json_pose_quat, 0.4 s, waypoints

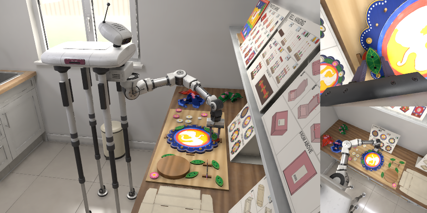R 821 -75 51, 0 -1 -100, -100 -1 0, 39. Base. Camera 785 -1657 1005, -18 88 -43, 98 19 -2
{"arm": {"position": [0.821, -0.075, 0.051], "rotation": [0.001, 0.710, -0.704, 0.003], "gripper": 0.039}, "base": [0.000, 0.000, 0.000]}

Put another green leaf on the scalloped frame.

{"arm": {"position": [0.822, -0.075, 0.040], "gripper": 0.033}}
